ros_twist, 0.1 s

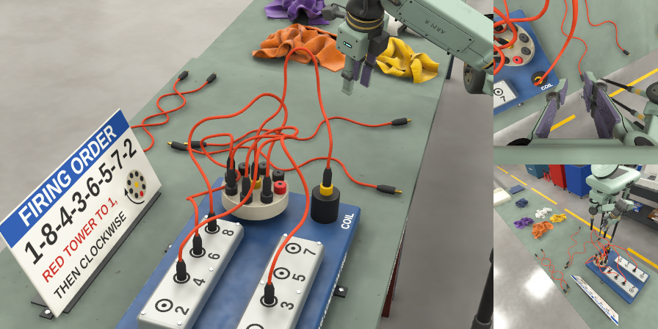R 447 349 307, 12 -29 -95, -31 -92 24, 28. Base. Camera 137 1489 911, 35 -75 -57, -90 -43 0

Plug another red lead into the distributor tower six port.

twist: {linear: {x: -0.052, y: -0.104, z: -0.252}, angular: {x: 0.43, y: 0.62, z: 0.02}}
gripper: {position: 0.028}
cmd_vel: {linear: {x: 0.000, y: 0.000}, angular: {z: 0.00}}
